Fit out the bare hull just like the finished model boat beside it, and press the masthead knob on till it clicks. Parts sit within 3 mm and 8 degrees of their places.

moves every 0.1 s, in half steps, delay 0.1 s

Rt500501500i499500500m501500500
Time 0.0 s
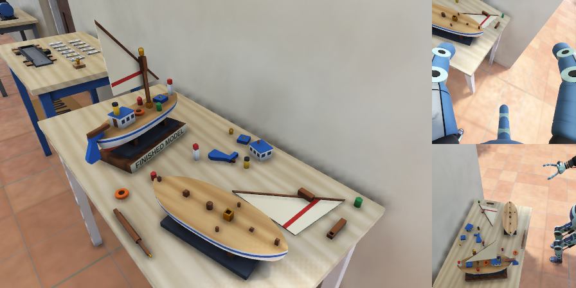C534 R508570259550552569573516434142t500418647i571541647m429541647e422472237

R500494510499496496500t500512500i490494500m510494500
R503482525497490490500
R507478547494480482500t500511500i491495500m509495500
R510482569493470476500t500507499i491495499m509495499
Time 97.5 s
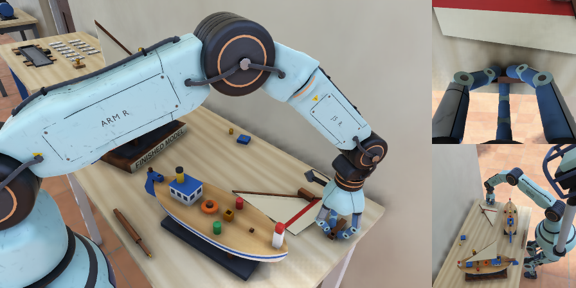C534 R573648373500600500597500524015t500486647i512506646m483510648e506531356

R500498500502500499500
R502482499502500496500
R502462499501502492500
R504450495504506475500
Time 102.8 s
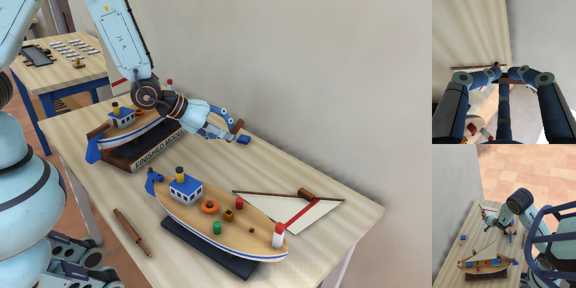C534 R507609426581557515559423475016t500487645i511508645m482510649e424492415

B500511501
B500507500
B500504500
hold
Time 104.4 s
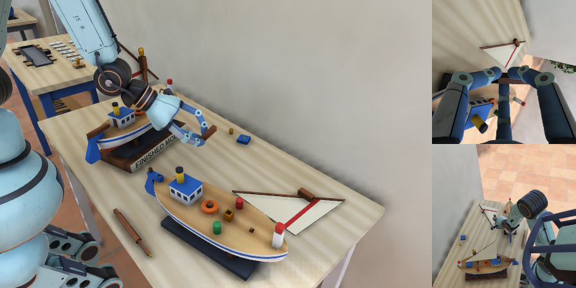C534 R487603410574568500556440443016t500487645i511508645m482510649e406482414

R436494465517536542500
R437498471516534543500
R442504478513532545500
R444510481512530548500
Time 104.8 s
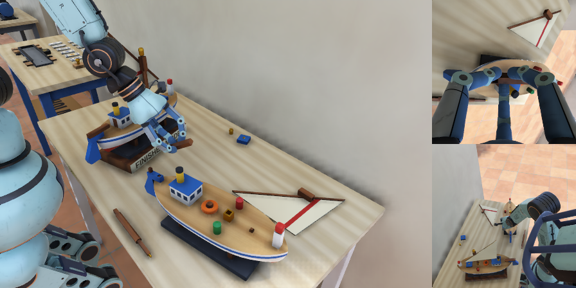C534 R472602403550587494553465423016t500487645i511508645m482510649e393476411

R452520485510526552500
R459530490509522550500
R474540494506518543500
R486542498503512532500
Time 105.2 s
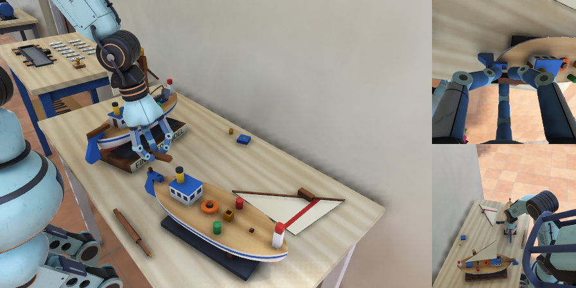C534 R461608400515599495546488412016t500487645i511508645m482510649e396477410

R494528499
R498510501501502504500
R498500501501500502500
hold
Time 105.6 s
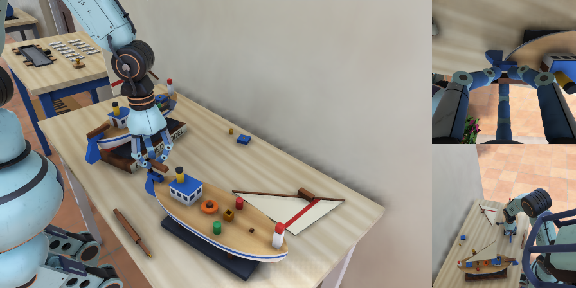C534 R460613400505600496543494410016t500487645i511508645m482510649e404481410

hold
hold
hold
R501504502492500506500
R502506503484500512500
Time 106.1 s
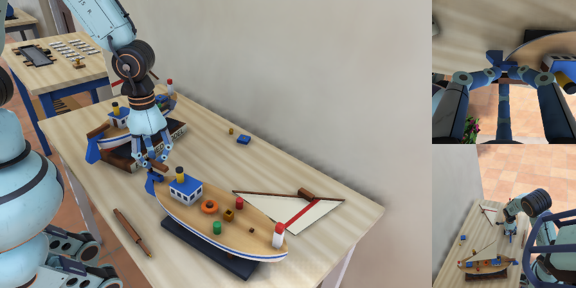C534 R460613400504600496543495410016t500487645i511508645m482510649e404481410

R505508504478502514500
R504508502479502512500
R503508500489500508500
R502510499
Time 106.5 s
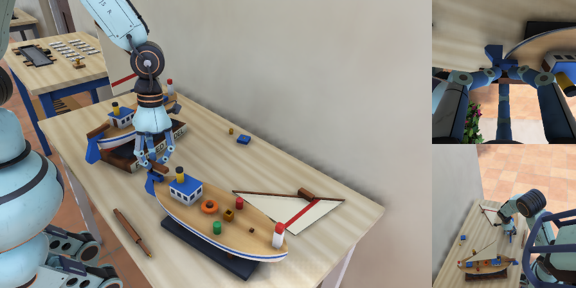C534 R460614400495598482543486411016t500487645i511508645m482510649e410484413

R500514500
R500514500
hold
R500502500
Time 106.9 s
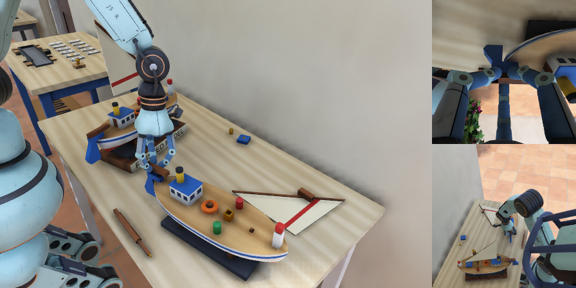C534 R460617400494598481544486411016t500487645i511508645m482510649e412485413

hold
hold
R500508500
R500514500
R502514499
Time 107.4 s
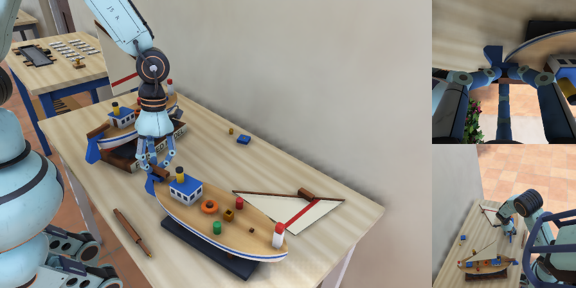C534 R460618400494598481544486411016t500487645i511508645m482510649e413486413

R500510500
R500506500
hold
hold
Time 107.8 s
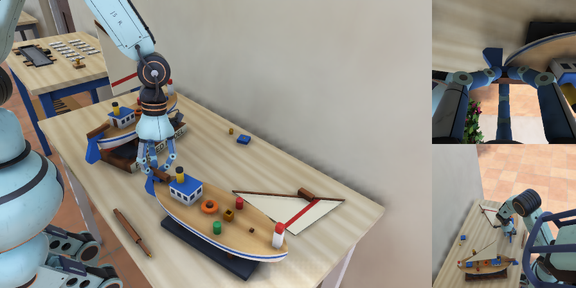C534 R460620400494598481544486411016t500487645i511508645m482510649e415487413

R500502500
R500504500
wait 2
Rt500498501i502499501m506496498
R500500500t500499500i501500500m502499499
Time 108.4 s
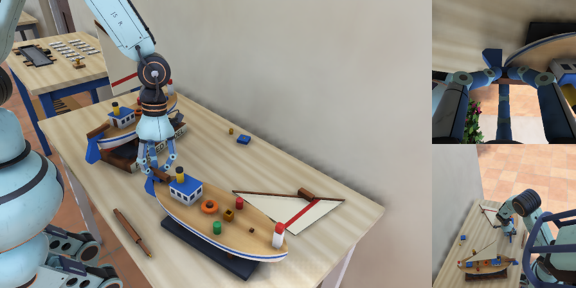C534 R461620400494598481544486411016t500487645i511508645m482510649e415487414

Ri501501500m499501500
R500496500t500498500i502503500m497502500
R500480500t500495500i504504500m495502500
R501458502500500497500t500481501i515509501m487507498
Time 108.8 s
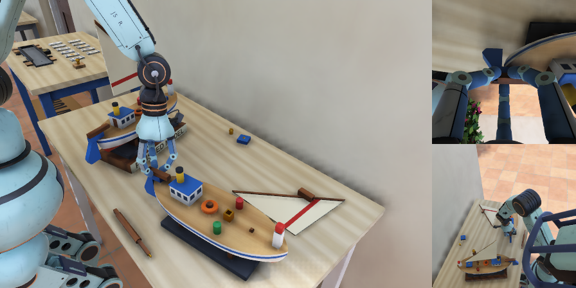C534 R461620400494598481544486411019t500486645i513508645m480512649e415487413

R511436505503498483500t500474501i522512501m482510498
R523424511506494467500i519510501m486508498
R545434522509488454500
R566454534513484449500i506502500
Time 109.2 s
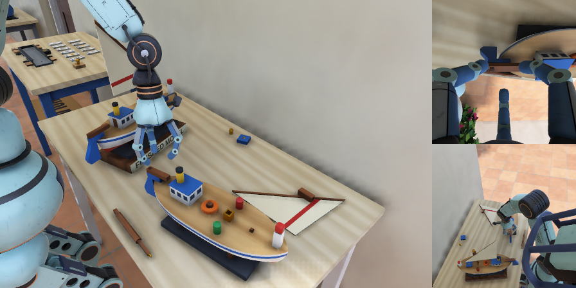C534 R464607401507598483544482412060t500462647i531519647m466520647e402480413

R581472545513480449500
R587484553511478453500t500499500
R590494561510478459500
R588502565507478465500
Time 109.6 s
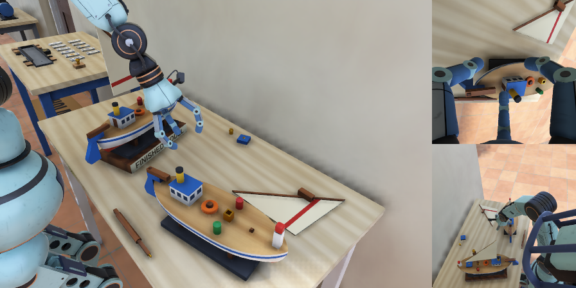C534 R481600411543590495547473416068t500458647i536521647m463521647e396478413

R584510573506478474500
R582516577502478482500
R577522580497480490500
R572526584496480498500
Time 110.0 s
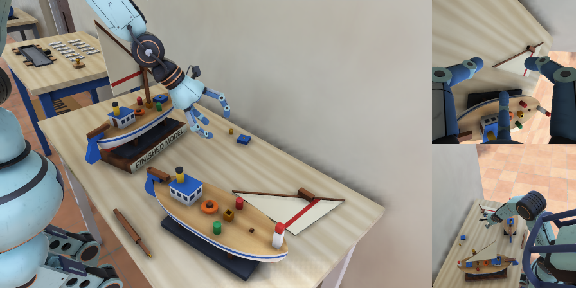C534 R500601426560580506554466423069t500458647i537521647m463521647e407483416

R567530590494480509500
R562534593490480517500
R554538596489480525500
R546542595488482531500
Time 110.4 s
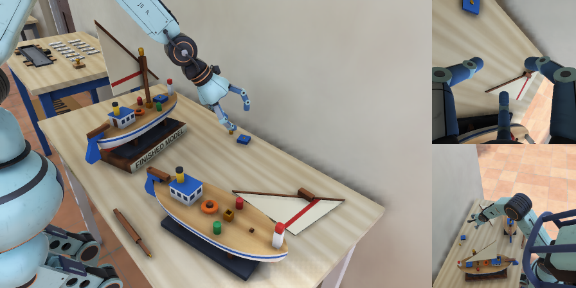C534 R514607444554583510566465434069t500458647i537521647m463521647e420493424

R537546589488482535500
R529548582488484538500
R520552576490484537500
R514558568490486534500
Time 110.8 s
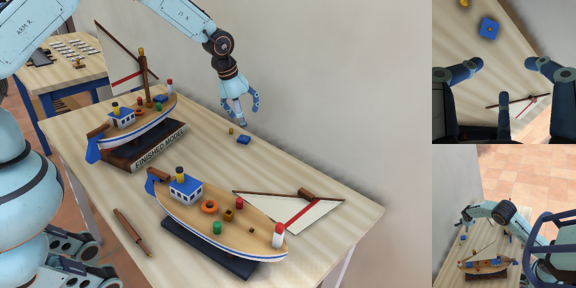C534 R522617463529595507582479446069t500458647i537521647m463521647e434511433

R510562555491488531500
R504566544491488526500
R503564528496492518500
R500554514498496511500
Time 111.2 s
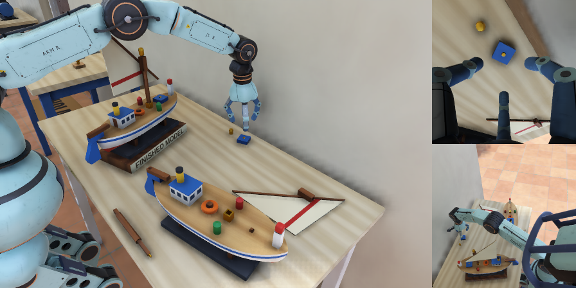C534 R523631475505600501589496456069t500458647i537521647m463521647e445539442

R501530504
hold
R502500499
R499500498500500500500
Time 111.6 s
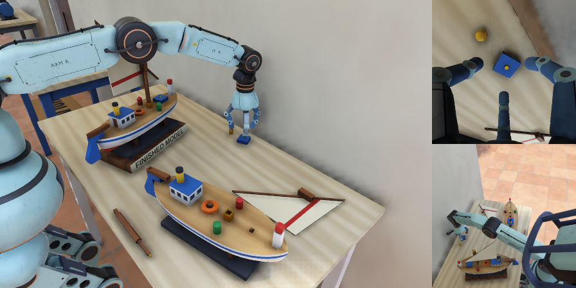C534 R523638477500600500590500457069t500458647i537521647m463521647e447550443

R500502500t500505500i496498500m504498500
R503516500
R504534499t500505500i496498500m504498500
R503542498i497498499m503498499
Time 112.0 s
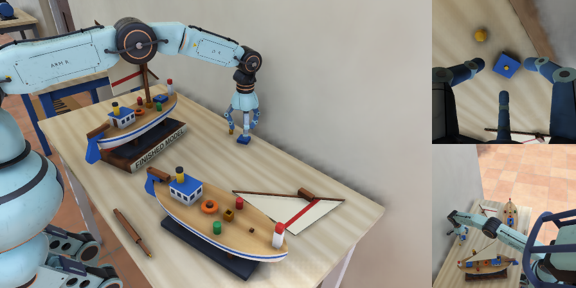C534 R523640477500600500590500457063t500461647i534520647m465520647e448551443

R502538499500502500500t500510498i488493497m512493497
R500524500t500504499i496498499m504498499
R500512500t500499500i501501501m500500501
R500504500m495503502
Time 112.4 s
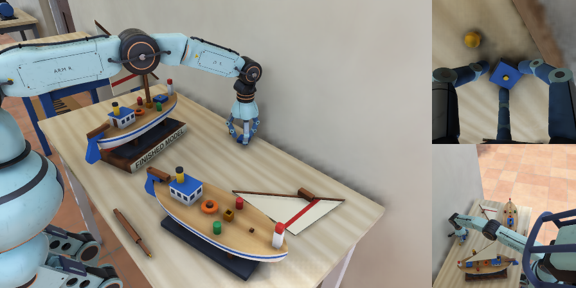C534 R524647477499600500590500456047t500469645i527515645m473516645e448557443

hold
Rm498501500
hold
Rt500509500i493496500m507496500
Rt500513501
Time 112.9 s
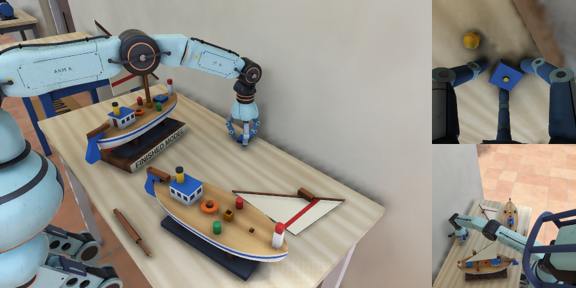C534 R524648477500600500590500456057t500464646i531518647m468518646e449558443

Rt500513500
Rt500508500m504498500
Ri496498499m505498499
Rt500506500i494497499m508497499
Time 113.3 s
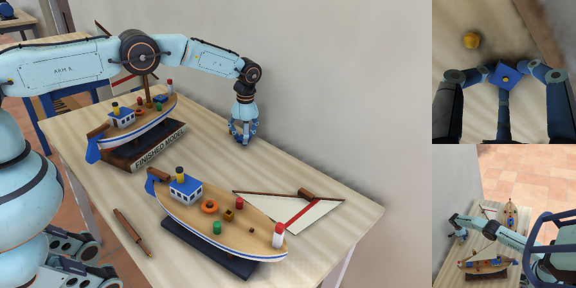C534 R524648477500600500590500456041t500476647i527515647m473515647e448558443

Rt500508499i492496498m509496498
Rt500510497i491495497m510495497
Rt500510496i489495496m511494496
Rt500507496i488495496m512494495
